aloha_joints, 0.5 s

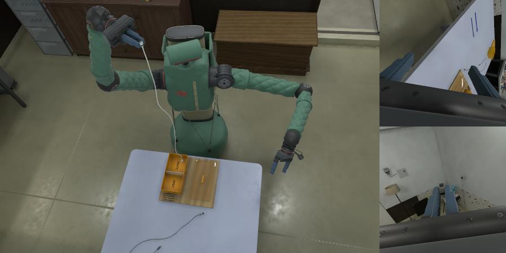R joints 139 14 -47 47 94 -69 6, 644 -34 1179, 62 78 0, 78 -62 0, 11. L joints 9 75 8 116 85 -63 60, 710 539 203, 66 -33 -67, 32 -68 65, 110. Torso joints 459. Base. Camera 1395 239 1889, -51 -11 -85, -3 99 -11
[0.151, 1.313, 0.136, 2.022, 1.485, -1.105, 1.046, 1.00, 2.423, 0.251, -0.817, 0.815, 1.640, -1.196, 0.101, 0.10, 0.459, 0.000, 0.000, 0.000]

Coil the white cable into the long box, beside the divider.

[0.357, 1.286, -0.074, 2.057, 1.471, -0.950, 1.224, 1.00, 2.422, 0.252, -0.817, 0.819, 1.640, -1.195, 0.103, 0.00, 0.460, 0.000, 0.000, 0.000]
